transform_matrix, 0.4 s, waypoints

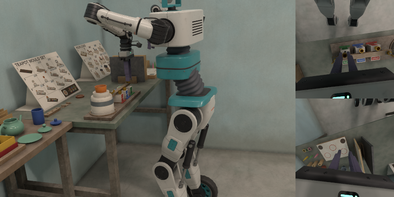R 406 -420 235, 20 -5 -98, 26 97 0, 31. L 343 33 111, -1 1 -100, -19 98 1, 19. Base. Camera -534 1506 496, 44 -85 -29, -90 -44 -6
right matrix: -0.944 0.258 0.205 0.406 0.253 0.966 -0.052 -0.420 -0.211 0.003 -0.977 0.235; gripper: 0.031
left matrix: -0.982 -0.190 -0.009 0.343 -0.190 0.982 0.009 0.033 0.007 0.010 -1.000 0.111; gripper: 0.019
base: 0.000 0.000 0.000

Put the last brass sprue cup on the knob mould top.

right matrix: -0.944 0.258 0.205 0.406 0.253 0.966 -0.051 -0.420 -0.211 0.003 -0.977 0.235
left matrix: -0.982 -0.190 -0.008 0.343 -0.190 0.982 0.006 0.035 0.007 0.008 -1.000 0.106; gripper: 0.000
